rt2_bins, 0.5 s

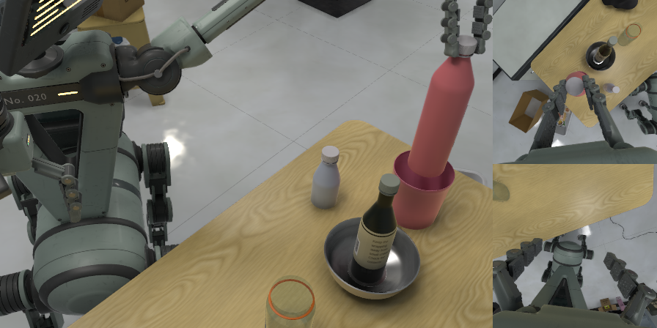R 482 10 1053, 0 0 -100, 0 -100 0, 116. L 342 685 1148, 40 -1 -91, -1 -100 1, 32. Camera 968 192 1573, -71 16 -69, 22 97 0

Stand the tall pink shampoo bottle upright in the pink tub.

0 128 128 128 128 128 128 0 128 128 62 128 128 128 201
